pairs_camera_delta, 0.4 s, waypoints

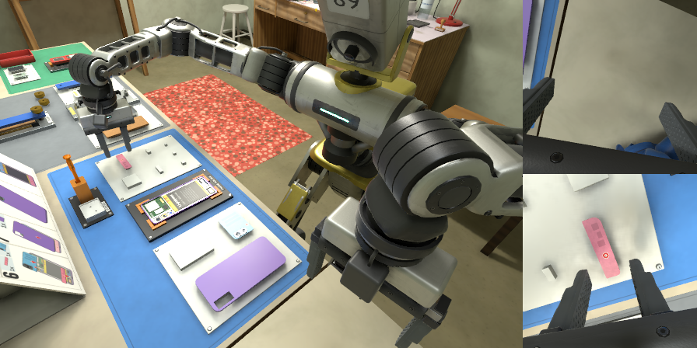R -369 -64 784, -4 75 67, -84 34 -42, 41. L 113 148 361, -4 75 66, 73 47 -49, 110. Base. Camera 523, 4 -75 -66

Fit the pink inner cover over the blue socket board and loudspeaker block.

R: position x=+6 y=+1 z=-8 rotation rx=-1.5 ry=+28.2 rz=+25.4 grip=+30 | L: position x=+0 y=+0 z=+0 | base forward=+0 left=+0 turn_left=+0.0
